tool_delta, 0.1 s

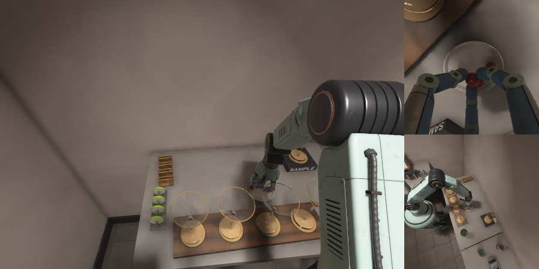R 257 688 447, 0 100 0, -45 0 89, 16, tips 0 -15 146, 14 8 147, -15 9 146. Base. Camera 751, 0 66 75, 100 0 0

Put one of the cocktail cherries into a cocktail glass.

R490522461500500501486t500506498i493496496m507496497
